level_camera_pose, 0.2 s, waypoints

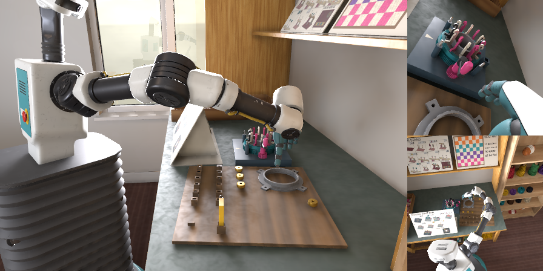R 232 380 848, 0 100 1, 32 -1 95, 96, tips 15 -22 117, 21 114 119, 4 115 120, -12 117 116, -28 113 95. Base. Camera 477, -1 34 94, 100 2 0
R558595462500600501532499595096t500500500i500500500m500500500r500500500l500500500 B500500500

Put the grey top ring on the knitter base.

R558606462500600501531499595096t500501500i500501500m500501499r500499500l500501500 B500499500
